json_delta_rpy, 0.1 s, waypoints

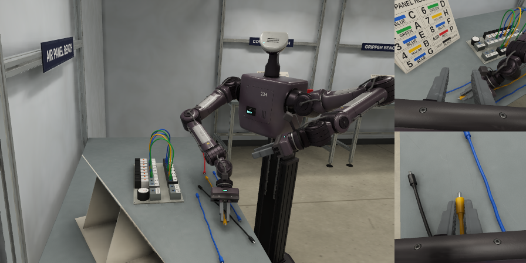R 515 204 40, 47 56 -68, 77 -64 0, 12. L 498 311 345, 44 -76 -47, -87 -50 1, 33. Base. Camera 1356 973 742, -63 -72 -30, -76 65 5

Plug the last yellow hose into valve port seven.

{"right": {"position": {"x": 7.5, "y": -56.7, "z": 66.8}, "rotation": {"roll": 7.7, "pitch": 7.1, "yaw": -4.7}, "grip": 0.00}, "left": {"position": {"x": -0.1, "y": -1.1, "z": 0.3}, "rotation": {"roll": 0.2, "pitch": 0.0, "yaw": 0.0}}, "base": {"forward": -0.1, "left": 0.0, "turn_left": 0.0}}
